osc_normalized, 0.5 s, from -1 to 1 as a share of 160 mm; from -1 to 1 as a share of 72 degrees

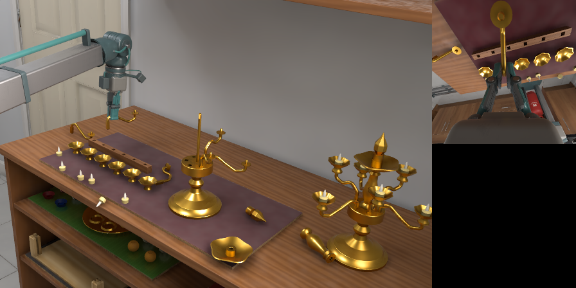R 995 195 149, -9 0 -100, -21 -98 2, 8. Base. Camera 54 -962 721, 72 56 -41, 63 -77 7

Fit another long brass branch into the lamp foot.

[-0.191, -0.807, 0.307, -0.048, -0.038, -0.815, 0.99, 0.000, 0.000, 0.000]
